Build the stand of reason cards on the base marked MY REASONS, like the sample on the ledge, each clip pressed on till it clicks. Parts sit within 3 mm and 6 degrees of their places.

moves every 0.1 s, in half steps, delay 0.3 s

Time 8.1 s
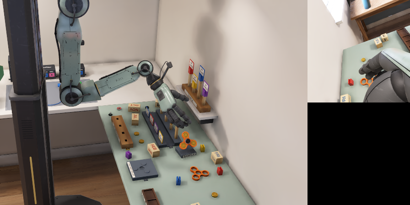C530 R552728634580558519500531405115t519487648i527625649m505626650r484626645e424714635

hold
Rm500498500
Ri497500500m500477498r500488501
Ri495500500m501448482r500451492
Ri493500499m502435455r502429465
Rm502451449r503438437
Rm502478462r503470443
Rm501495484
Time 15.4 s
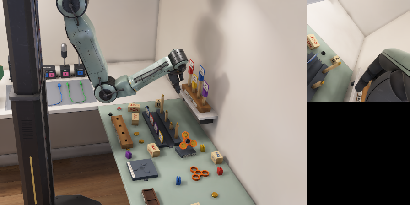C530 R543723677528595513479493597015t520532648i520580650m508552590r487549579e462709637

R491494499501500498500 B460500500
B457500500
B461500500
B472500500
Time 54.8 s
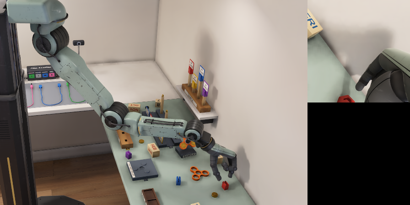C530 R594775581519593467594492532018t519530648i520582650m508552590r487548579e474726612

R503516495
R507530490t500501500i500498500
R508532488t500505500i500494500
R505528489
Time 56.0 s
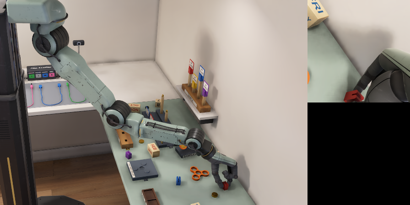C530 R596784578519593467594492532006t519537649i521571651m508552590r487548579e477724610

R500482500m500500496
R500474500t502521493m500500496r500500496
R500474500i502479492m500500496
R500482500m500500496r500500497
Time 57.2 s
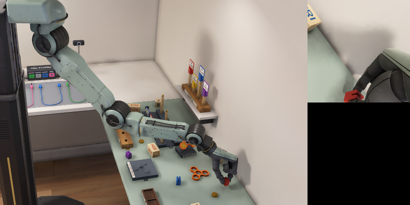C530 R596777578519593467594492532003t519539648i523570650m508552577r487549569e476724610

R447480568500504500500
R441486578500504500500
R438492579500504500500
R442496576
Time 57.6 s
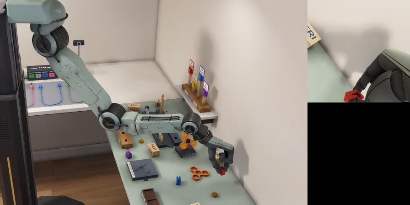C530 R590768586519592467595492532003t519539648i523570650m508554576r487551568e472729614

R451498566502502501500
R461498551502502501500
R474500531
R488500514
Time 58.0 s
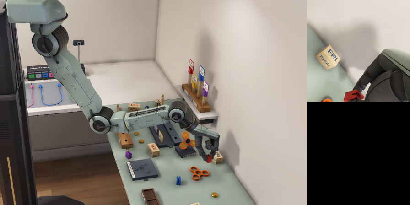C530 R577766603519592466595491530004t520539648i523570650m508554575r487552568e460740623

hold
hold
hold
Rt505520493 B496500500
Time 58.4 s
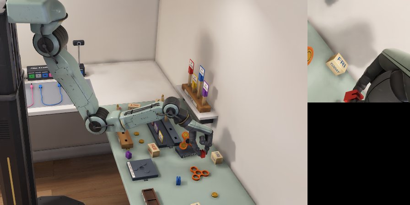C530 R573766609519592467595491529004t520539648i523570650m508554575r487552568e454743626

B486500500
R498498499 B472500500
B460500500
B453500500
B452500500
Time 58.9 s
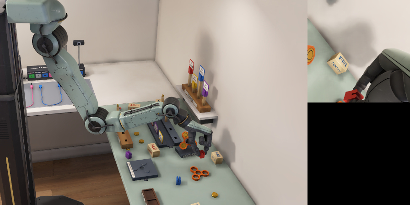C530 R571766609518593467595492529004t521539648i523570650m508554575r487552568e452743626

B457500500
B466500500
B479500499
hold
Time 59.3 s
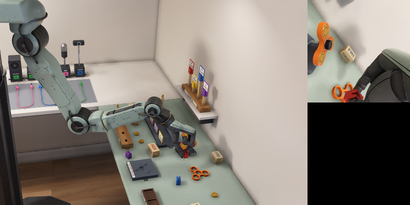C530 R551765606519593467595491529004t521539648i523570650m508554575r487552568e433743623

hold
hold
hold
hold
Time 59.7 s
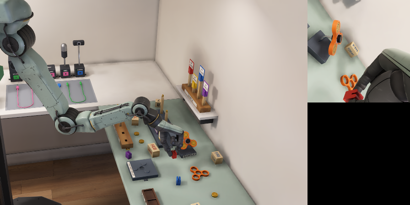C530 R540765604519592467595491529004t521539648i523570650m508554575r487552568e423743622

hold
hold
hold
hold
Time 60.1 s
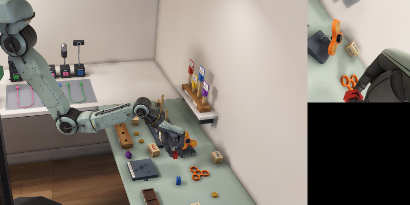C530 R541765604518593467595491529004t521539648i523570650m508554575r487552568e423743622

hold
R483496522
R464492546
R450488568500502500500
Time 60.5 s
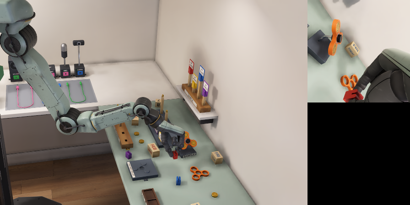C530 R541766605518593467595491529004t521539648i523570650m508554575r487552568e423743622

R441486578500504500500
R437486583500504500500
R436486585500504500500
R436484585
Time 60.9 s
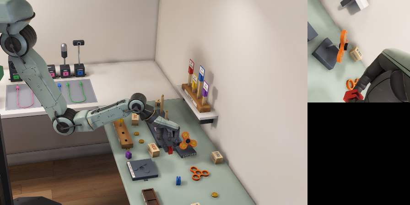C530 R533764616519592467596491528004t521539648i523570650m508554575r487552568e415747628

R434484584502504501500
R433486585
R435486586500504500500
R436486585500504500500
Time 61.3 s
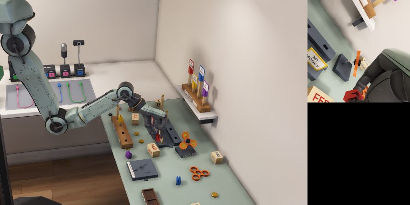C530 R521761632519592466596490526004t521539648i523570650m508554575r487552568e407750632

R436484585502504501500
R436486585502504501500
R438486586500504500500
R437486588500504500500
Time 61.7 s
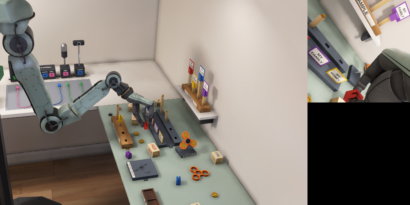C530 R506757650519592466597489523004t521539648i523570650m508554575r487552568e398752637

R435484586502504501500
R435486586502504501500
R436486585
R439490580502502501500
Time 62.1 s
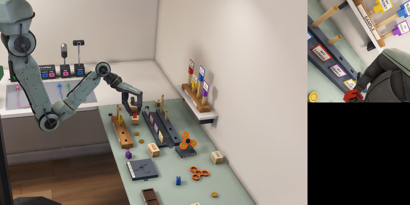C530 R492754669518592465597488520004t521539648i523570650m508554575r487552568e394753641

R447494573
R459504557499502502500t502520493
R472514539
R487510520
